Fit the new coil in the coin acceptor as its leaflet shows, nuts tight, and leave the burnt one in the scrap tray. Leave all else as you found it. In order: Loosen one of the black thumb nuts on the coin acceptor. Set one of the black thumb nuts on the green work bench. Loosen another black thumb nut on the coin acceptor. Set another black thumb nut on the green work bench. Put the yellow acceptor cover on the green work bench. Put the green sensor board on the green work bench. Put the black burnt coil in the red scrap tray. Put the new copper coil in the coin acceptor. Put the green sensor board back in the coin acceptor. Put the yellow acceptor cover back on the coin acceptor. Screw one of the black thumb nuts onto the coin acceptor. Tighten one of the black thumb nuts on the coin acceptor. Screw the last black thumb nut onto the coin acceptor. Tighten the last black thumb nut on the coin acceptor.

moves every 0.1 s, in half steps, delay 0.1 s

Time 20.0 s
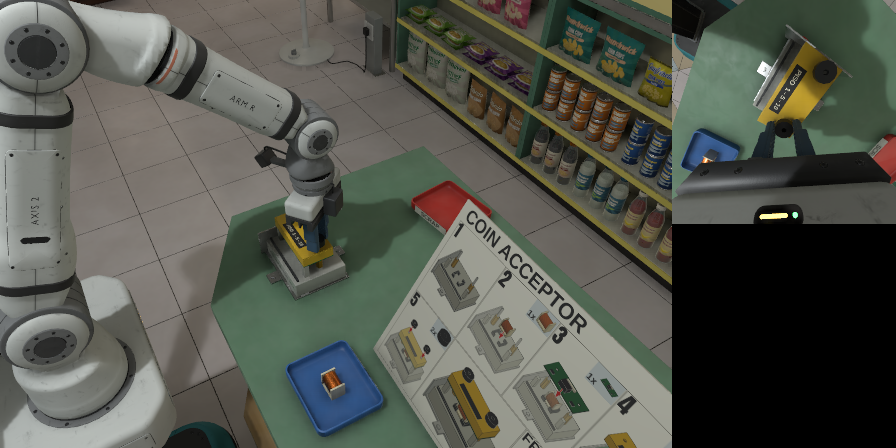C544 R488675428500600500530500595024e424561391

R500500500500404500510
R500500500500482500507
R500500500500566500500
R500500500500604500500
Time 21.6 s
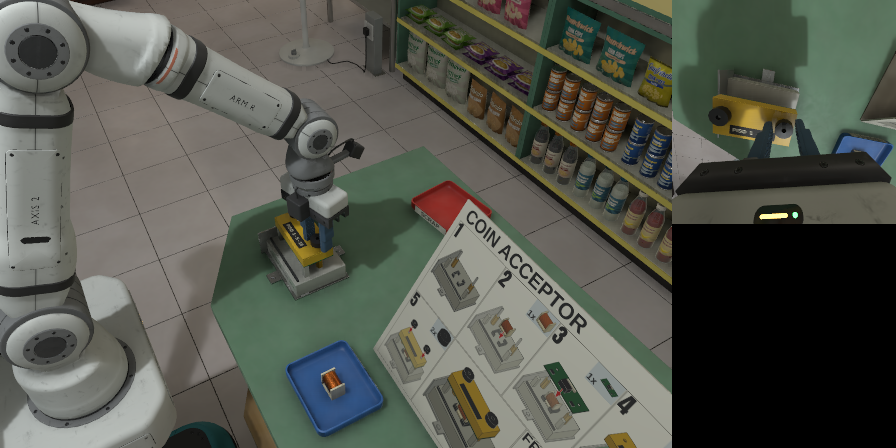C544 R489676428500600500565500424031e424561391

R500500500501610502500
R500498500500610500500
R500498500500610500500
R500500500500610500500
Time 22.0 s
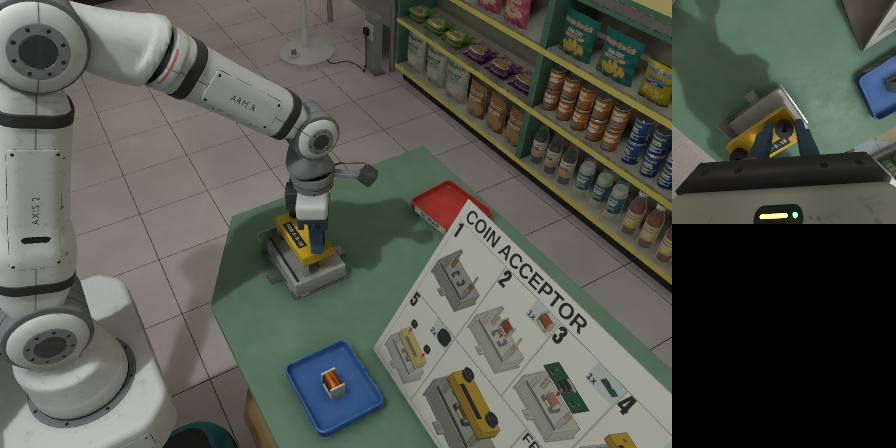C544 R488675428500600500477500403031e424561391

R500500500500610500500
R500500500500610500500
R499500498500604500500
R500500500500564500500
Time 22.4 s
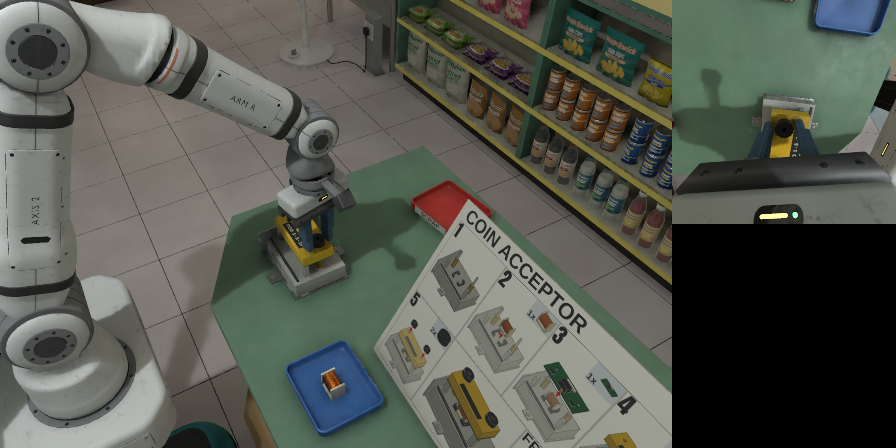C544 R488675428500600500418500442031e424561391

R500500500500522500500
hold
hold
R500498500500454500487
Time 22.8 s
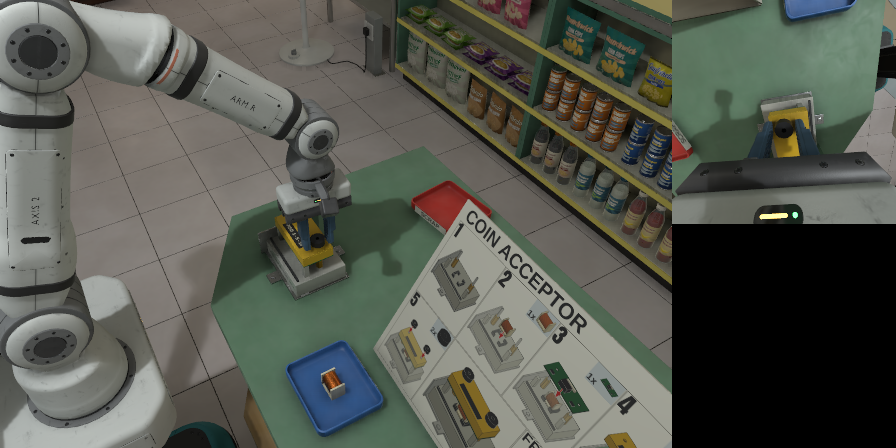C544 R488675428500600500409500459031e424561391

R500498500500408500500
R500500500500390500500
R500500500500390500500
R500500500500390500500
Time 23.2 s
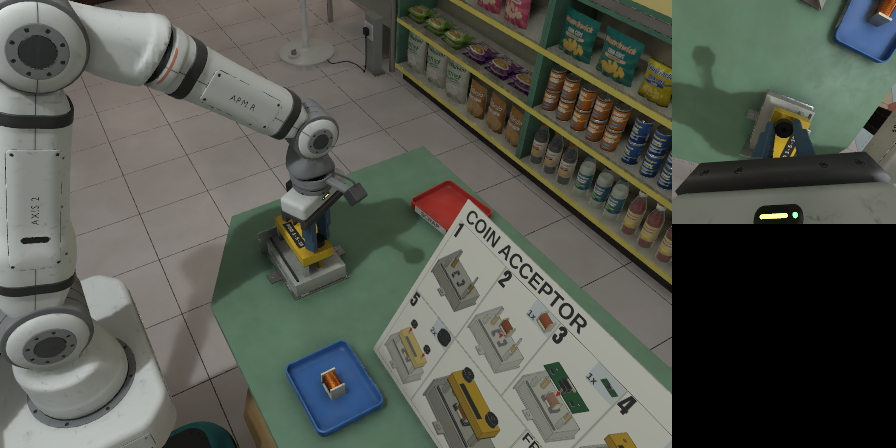C544 R488675428500600500452500412025e424561391

R500500500500390500493
R500500500500388500504
R500500500500388500500
R500500500500390500500
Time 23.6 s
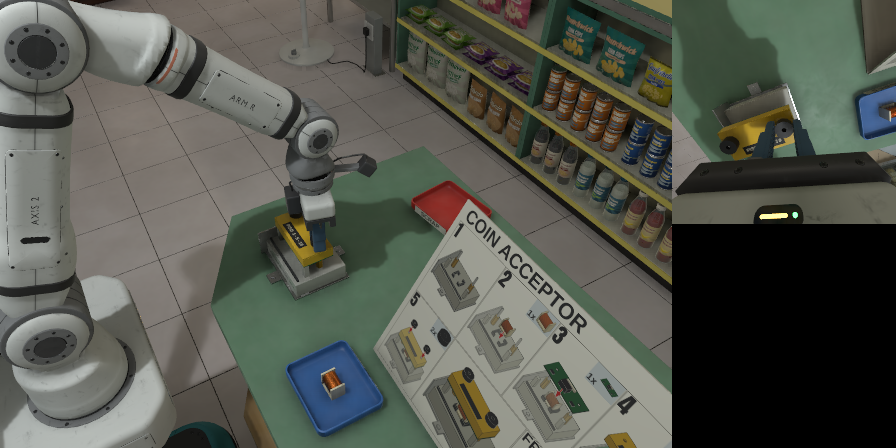C544 R488675428500600500533500406025e424561391

R500500500500390500500
R500500500500390500500
R500500500500390500500
R500500500500390500500
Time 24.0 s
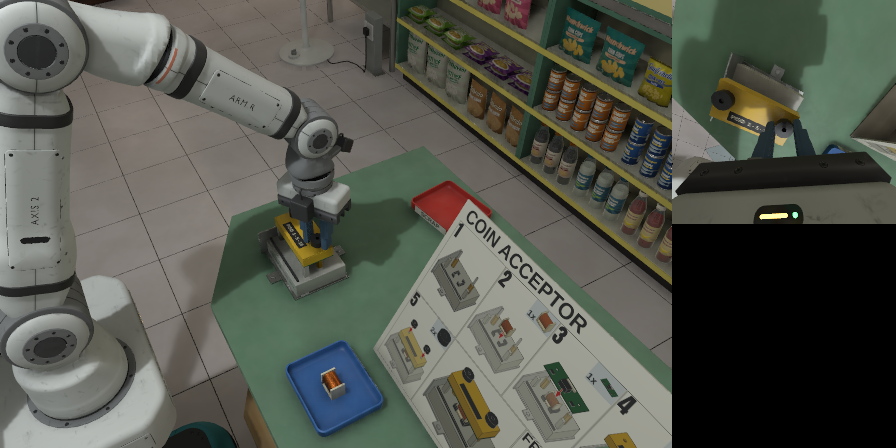C544 R488675428500600500592500461025e424561391

R500500500500390500500
R500500500500388500500
R500500500500388500500
R500500500500390500500
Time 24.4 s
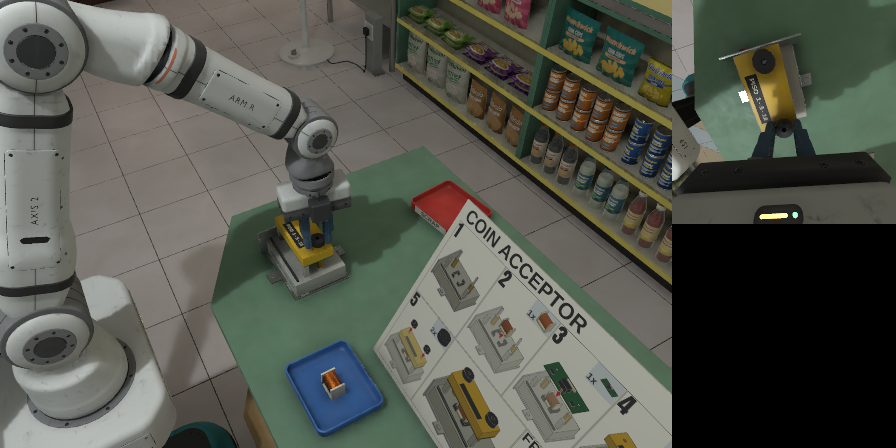C544 R488675428500600500591500542025e424561391

R500500500500390500500
R500500500500390500500
R500500500500390500500
R500500500500390500500
